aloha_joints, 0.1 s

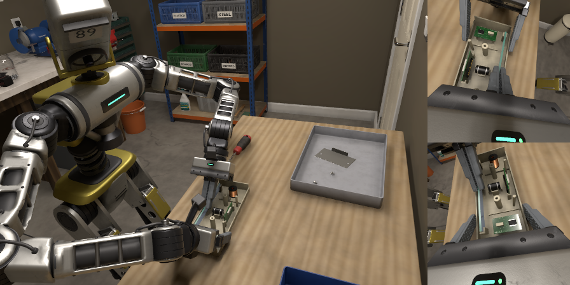R joints 61 59 -78 99 -58 53 -72, 423 -142 19, -1 77 -64, 100 1 0, 99. L joints 65 29 -82 107 -100 51 -18, 388 -65 34, 1 -68 -73, -100 -2 0, 3. Torso joints 388. Base. Camera 719 -639 622, -38 77 -51, 91 39 -10
[1.143, 0.510, -1.424, 1.863, -1.739, 0.887, -0.308, 0.03, 1.059, 1.037, -1.368, 1.732, -1.017, 0.929, -1.257, 0.90, 0.388, 0.000, 0.000, 0.000]

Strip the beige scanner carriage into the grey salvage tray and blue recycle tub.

[1.164, 0.512, -1.408, 1.876, -1.718, 0.908, -0.293, 0.00, 1.050, 1.030, -1.377, 1.725, -1.031, 0.917, -1.262, 0.81, 0.388, 0.000, 0.000, 0.000]
